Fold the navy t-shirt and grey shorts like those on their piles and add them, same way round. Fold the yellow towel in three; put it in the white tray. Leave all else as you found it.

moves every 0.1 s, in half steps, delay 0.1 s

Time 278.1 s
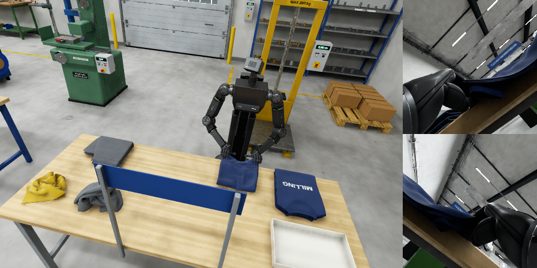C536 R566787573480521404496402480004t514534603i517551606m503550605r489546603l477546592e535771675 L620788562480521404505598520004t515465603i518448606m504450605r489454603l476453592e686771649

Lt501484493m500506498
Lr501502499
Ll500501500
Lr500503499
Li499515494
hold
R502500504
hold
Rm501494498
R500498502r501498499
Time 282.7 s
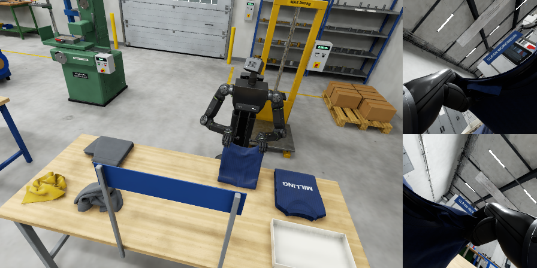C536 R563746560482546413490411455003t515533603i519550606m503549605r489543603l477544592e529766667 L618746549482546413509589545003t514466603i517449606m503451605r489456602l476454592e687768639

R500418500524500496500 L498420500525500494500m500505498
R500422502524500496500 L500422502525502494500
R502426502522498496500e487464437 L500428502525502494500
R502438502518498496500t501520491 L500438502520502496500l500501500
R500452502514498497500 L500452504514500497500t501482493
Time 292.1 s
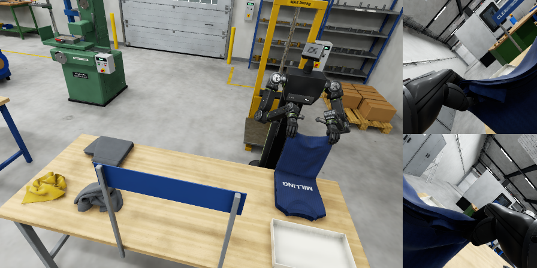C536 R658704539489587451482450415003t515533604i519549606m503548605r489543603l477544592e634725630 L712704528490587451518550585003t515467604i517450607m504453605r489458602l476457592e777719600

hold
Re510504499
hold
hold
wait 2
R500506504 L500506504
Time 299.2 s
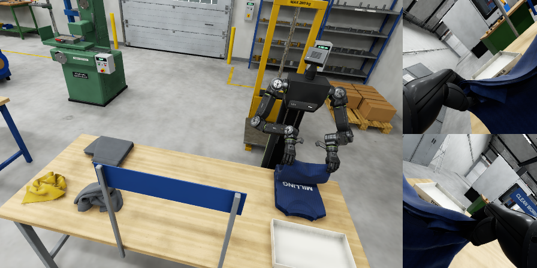C536 R651731504493594466481465408003t515532604i519549606m503548605r489543603l477544592e619723601 L705731493493594466519535592003t515467604i517451607m504453605r489458602l476457592e769723573

R510500549 L508498549 B518500500
R510498549 L510498549 B518500500
R510498551 L510496551 B518500500
R510498549 L510498549 B518500500
R510500547 L508500547 B518500500
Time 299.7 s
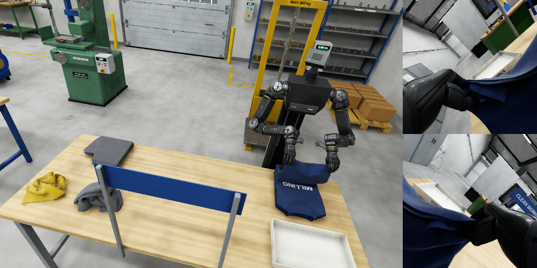C536 R651731504493594466481465408003t515532604i519549606m503548605r489543603l477544592e616725598 L705731493493594466519535592003t515467604i517451607m504453605r489458602l476457592e771725569

R510500547 L510500547 B518500501
R510500545 L510500545 B517500501
R508498545 L510498545 B517500500
R510496545 L508498545 B516500500
R510496543500498500500e525524536 L508498545 B516500500
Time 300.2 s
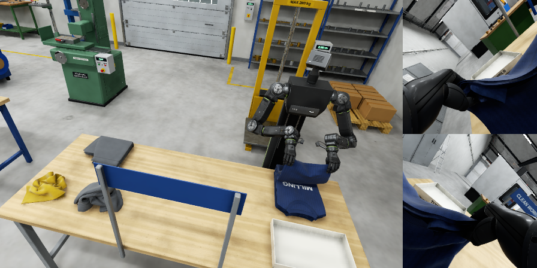C536 R651731504493594466481465408003t515532604i519549606m503548605r489543603l477544592e613727594 L705731493493594466519535592003t515467604i517451607m504453605r489458602l476457592e773727565

R508498543e550536547 L508498543 B515500500
R508500541e562540552 L508500541 B515500500
R506500541e556534547 L509500539 B514500500
R507500539e548526542 L507500539 B514500500
R505500537e541522538 L507498535 B513500500
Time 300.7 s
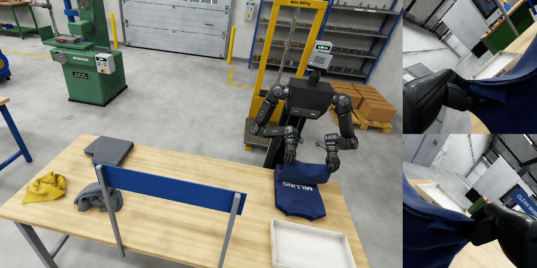C536 R651731504494594466482466408003t515532604i519549606m503548605r489543603l477544592e621734596 L705731493493594466519535592003t515467604i517451607m504453605r489458602l476457592e774728563

R505500535e535516533 L505498535 B512500500
R505500531e531514531 L505498533 B511500500
R505498531e526510528 L505498531e495514530 B511500500
R506498527e522508524 L506498529e487520537 B510500500
R504498524e518506522 L504500524e480522540 B509500500
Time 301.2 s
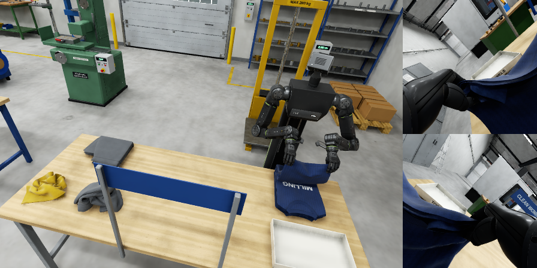C536 R651731504494594466481465408003t515532604i519549606m503548605r489543603l477544592e625737597 L705731493493594466519535592003t515467604i517451607m504453605r489458602l476457592e774729562

R504500522e516506520 L504500522e483518537 B508500500
R504500522e515504517 L504500520e487514531 B507500500
R504498518e511504515 L504498518500500500500e490512525 B505500500
R503500516e509502511 L503498516e492508519 B504500500
R503498514 L503498514e493506515 B504500500
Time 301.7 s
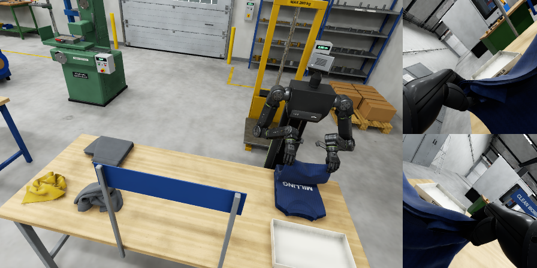C536 R651731505494594466481466408003t515532604i519549606m503548605r489543603l477544592e627738598 L705731494493594466519534592003t515467604i517451607m504453605r489458602l476457592e771732565

R501498512 L501498510 B503500500
L499500506 B502500500
hold
hold
hold
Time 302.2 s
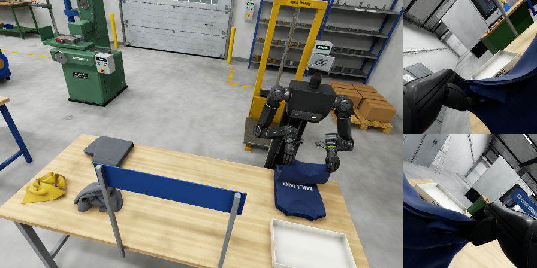C536 R651731505494594466481466408003t515532604i519549606m503548605r489543603l477544592e627738598 L705731494493594466519534592003t515467604i517451607m504453605r489458602l476457592e770733565

hold
hold
R498504496502500500500 L498502496502500500500
R497508490504500498500 L497508488504500498500
R494514479506500499500 L494514477506500499500
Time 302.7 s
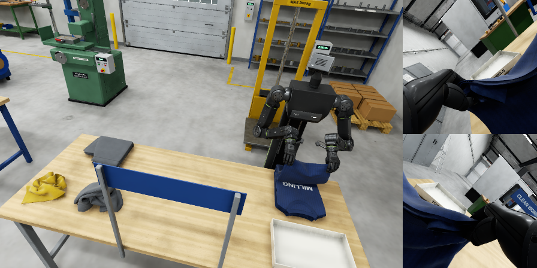C536 R651731504494594467481466408003t515532604i519549606m503548605r489543603l477544592e627738597 L705731493493594467519534592003t515467604i517451606m504453605r489458602l476457592e770733565

R493520469510500499500 L493522469510500499500
R489528461512500497500 L491526461512500499500
R488532457514500497500 L490530457514500497500
R488534455514502497500 L488532455514500497500
R488534453514502497500 L488534453514500497500
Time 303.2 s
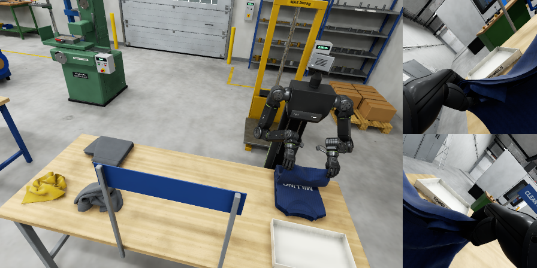C536 R649737497495597475481474405003t515532604i519549606m503548605r489543603l477544592e628737591 L703737486495597475520526595003t515467604i517451606m504453605r489458602l476457592e766732559

R488536453514502497500 L490536453514500497500
R488536453516500497500 L490536453516500497500
R490536455516500497500 L490536455516500497500
R490536455518500496500e487482447 L490536455518500496500
R490536455518500496500e479476442 L490536453518500496500
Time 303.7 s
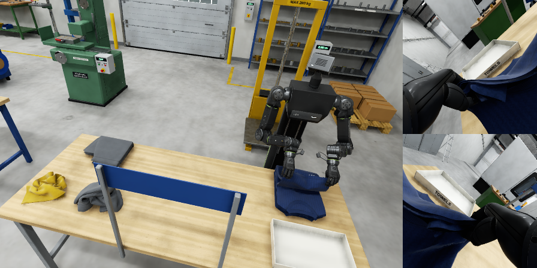C536 R647744488497599486480485403003t515532604i519549606m503548605r489543603l477544592e629735582 L701744477497599486520515597003t515467604i517451606m504453605r489458602l476457592e761731552

R488538453522500496500e495478441 L490538453522500496500
R488538453522500496500e533484447 L490538453522500496500
R488540453525500494500e557486447 L490540455524500496500
R492540455525500494500e555482447 L492540455524500496500
R494540455525500494500e527472440 L492540455525500494500
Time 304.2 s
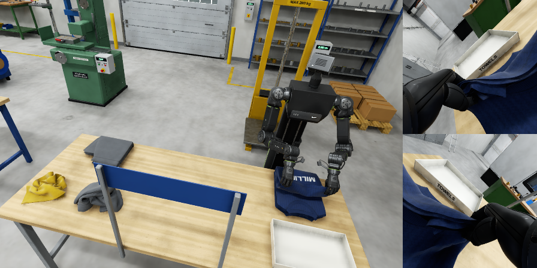C536 R645753479500600502480502402003t515532604i519549605m503548605r489543603l477544592e633731571 L699753468500600502520498598003t515467604i517451606m504453605r489458602l476457592e754728543

R494540457524500496500e500464436 L490540457525500494500
R492542457524500496500e480456432 L490542457525500494500e465462443
R490544459527500494500e476448426 L490544459527500494500e470454435
R490544459529500492500e481440422 L492544459531500495500e468444429
R489544463531500493500e487434421 L493542461531500495500e462438430
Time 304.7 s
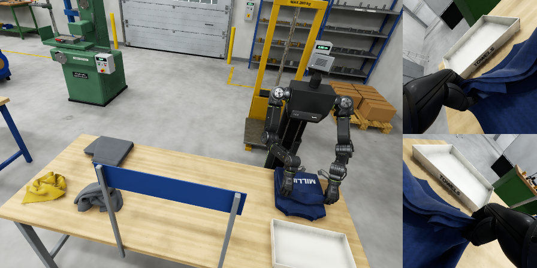C536 R644761471504598520481520404003t515532604i519549605m503548604r489543603l477544592e631723558 L697762460504598520520480596003t515467604i517451606m504453605r489458602l476457592e747721532

R491540467531500495500e495428421 L495540465531500495500e458436434
R492532475524502496500e502432432 L496532474524500496500e457440446
R493524483518502496500e507442444 L498524482518500496500e461450458
R495514492510502497500e507460464 L499512490
R498506498e506476478
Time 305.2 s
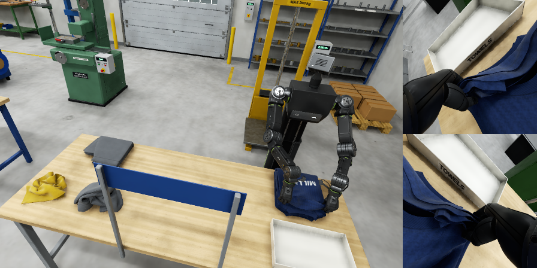C536 R642768466508593536481537409004t515532604i519549605m503548605r489543603l477544592e631712546 L696768455508593536519463591003t515468604i517451606m504453605r489458602l476457592e740710523

Re503488488 L500500500502498500500
Lt501478490
hold
hold
hold
hold
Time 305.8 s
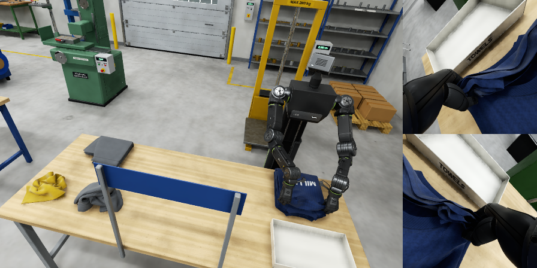C536 R642768466508593537481537409004t515532604i519549605m503548605r489543603l477544592e631711545 L696768454507593537519462591003t515468604i517451606m504453605r489458602l476457592e739709522

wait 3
R496500496504500500500 L501502494502500498500
R497502488508500499500 L499502488506500499500
R496504482510498497500 L496504482510500497500
R496504482510500497500 L496504482510500497500
R497500488508500499500
R498498496
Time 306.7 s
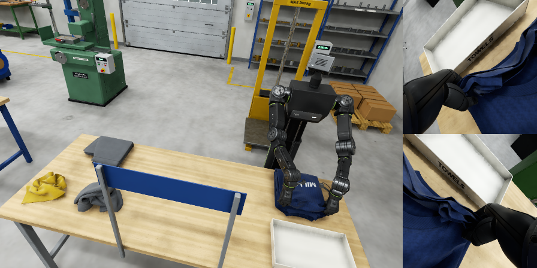C536 R642769463509590542482543411004t515532604i519549605m503548605r489543603l477544592e635701538 L696769451508590542518457589003t515468604i517451606m504453605r489458602l476457592e731703518

hold
hold
hold
hold
hold
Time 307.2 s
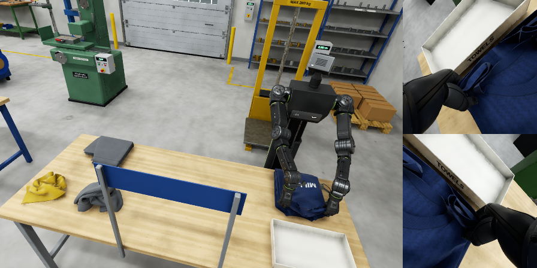C536 R641769462509590543482544412004t515532604i519549605m503548605r489543603l477544592e637698536 L695769451509590542518457588003t515468604i517451606m504453605r489458602l476457592e730702518

Rt500518492i498489496m501495498r501500500l500501500 Lt500481492i500514495m500505498r500499500l500499500
Rt499507497i498497498m500501500r500506500l499507500 Lt499492496i500505497m499499499r500493501l498493501
Rt498494500i499506499m500507500r500509500l499513500 Lt498506500i500494499m499492500r500490500l500486500
Rt498489501i499509500m500509501r500512500l500512500 Lt498511500i499491499m500490500r500488499l501485500
Rt499488501i500508500m500508500r500510500 Lt498512500i500492499m500491500r501491499l501491499
Rm500504500l501505500 Lt499508500m500496500r500494500l501496499
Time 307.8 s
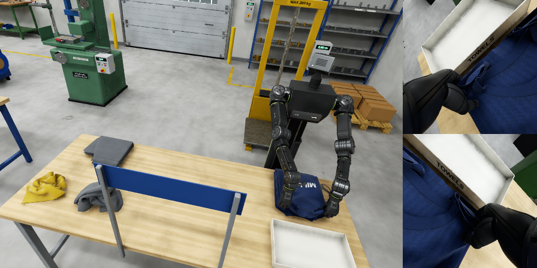C536 R641769462509590543482544412022t513523605i518557605m503557605r489556603l476557592e637698536 L695769451509590542518457588021t513477604i518443605m503443605r489445602l477442592e731702518

Rt500498500i500501500m500501500 Lt500502500i500499500r500497500
Lm500501500l500499500
L502498504
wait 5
R501496508 L501496506
R501496510
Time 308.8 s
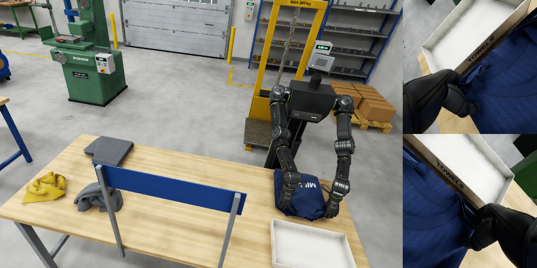C536 R641769462509590543482544412025t513521605i518558605m503558605r489559603l477560592e637698536 L696769451509590542518457588024t513479604i518442605m503442605r489442602l477440592e731702518

hold
hold
hold
hold
R499496506
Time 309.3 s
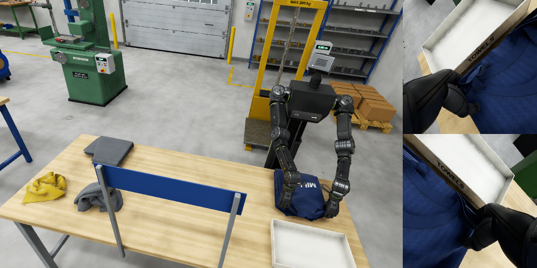C536 R641769462509590543482544412025t513521605i518558605m503558605r489559603l477560592e636700537 L696769451509590542518457588024t513479604i518442605m503442605r489442602l477440592e731702518

hold
R500496504498500500500 L500496502
R498498498494500501500 L500498498494502501500
R497498492488500503500e490506503 L499498492488502503500
R495498484480500504500e483512509 L497500484480500504500
R496498478474500504500e481520512 L496500478475500506500
R494500473469500505500 L494500471471500508500
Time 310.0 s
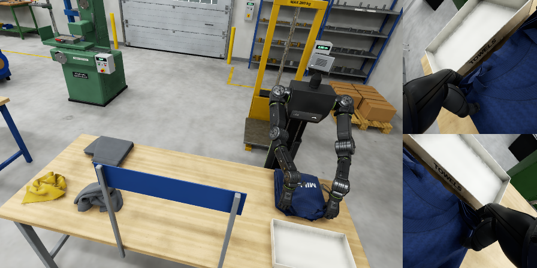C536 R641769459507593535481536409025t513521605i518558605m503558605r489559603l477560592e633702538 L695770448507593535519464592024t513479604i518442605m503442605r489442602l477440592e732704519

R494500471465500505500 L493498469467500507500
R493498467463500507500 L493498467465500509500
R495496467463500507500 L493496467463500509500
R493496465463498507500 L493496465463500509500
R493496469463500507500t500501500 L495496469463500507500
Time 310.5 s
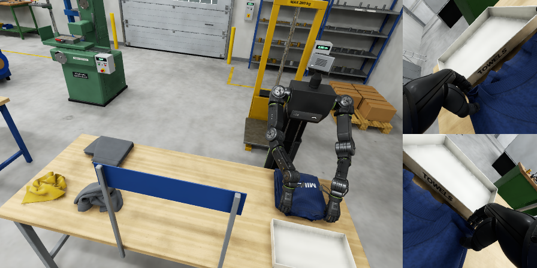C536 R639770451503599513480513403025t513520605i518558605m503558605r489559603l477560592e631707542 L693770440502599513521487597024t513479604i518442605m503442605r489442602l477440592e736708521

R494494477463500507500 L496494476465500507500
R497486488469500505500 L497486488469500505500
R500470498480500504500 L498470498478500504500
R500452504488500503500 L500450504
R501436508492500501500 L501434506492500501500
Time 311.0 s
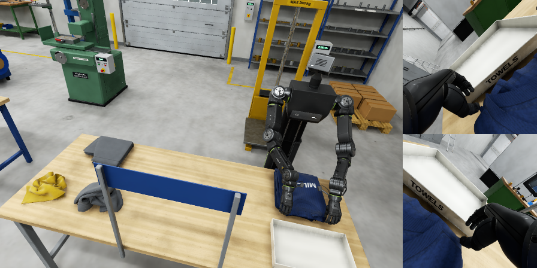C536 R638766448499600495480495402024t513521605i518558605m503558605r489559603l477560592e628712546 L692766436499600495521506598024t513479604i518442605m503442605r489442602l477440592e740712524

R501430510 L503432510496500502500
R503436512 L503438512
R503444514502500498500 L503446516504500500500
R504454518506500499500 L502452518508500499500
R506458523510500497500 L502456524510500499500
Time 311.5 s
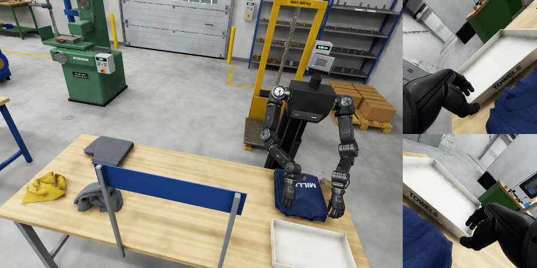C536 R639754450499600494480493402024t513521605i518558605m503558605r489559603l477560592e624713549 L693755438499600494520506598024t513479604i518442605m503442605r489442602l477440592e745712524

R508460529512500497500e482490496 L504460528512500497500e515490491
R509462535512500497500e472486498 L505462537512500497500
R512464541512500499500e464484499 L504464543512500497500
R516466548512500497500e462484501 L506466551512500497500
R517470554514498497500e463488505 L505470557512500497500
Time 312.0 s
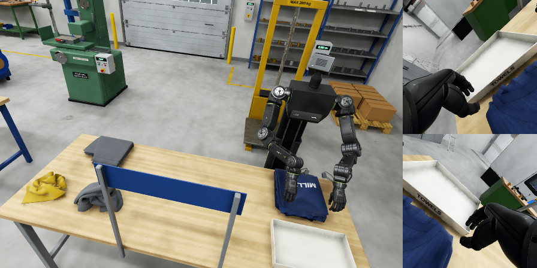C536 R641747456500600501479501402024t513521605i518558605m503558605r489559603l477560592e618711549 L694748445500600502520498598024t513479604i518442605m503442605r489442602l477440592e749712524

R519472560514498497500e465492507 L507472561514500497500
R520474564514498497500e457484506 L506472567514500497500e536492499
R522476568514500497500e440464501 L506476571514502497500e558468485
R524478574514500497500e424438495 L505478577512502497500e575442472
R523486576514500497500e422426493 L507486579514500497500e577428469
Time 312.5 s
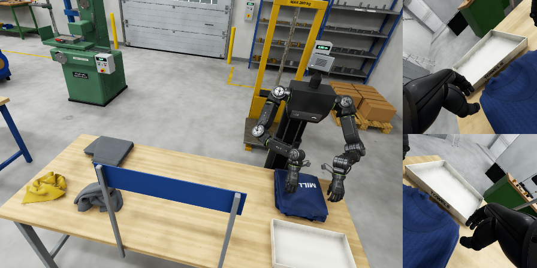C536 R645742468502600509480509402024t513521605i518558605m503558605r489559603l477560592e608707551 L695742458502600509521490597024t513479604i518442605m503442605r489442602l477440592e758709523

R521490578514500497500e430426492 L509490579514500497500e569426472
R518494570512500497500e446436493 L510494573512500499500e554436477
R515496560510500497500e462450495 L509496561510500499500e540450483
R510498543e476466496 L506498545e525466490
R506500527506502499500e488480497 L504500526506500501500
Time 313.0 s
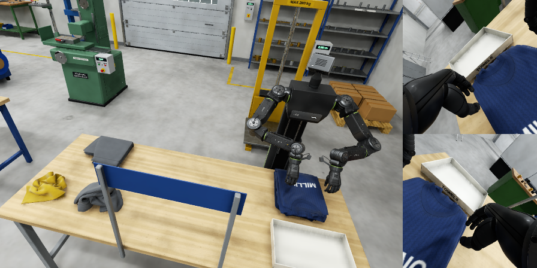C536 R649741481503599515481516403024t513521605i518558605m503558605r489559603l477560592e597696550 L696741471504599516521484597024t513479604i518442605m503442605r489442602l477440592e769698519

hold
hold
hold
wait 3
R502500500
L500500500
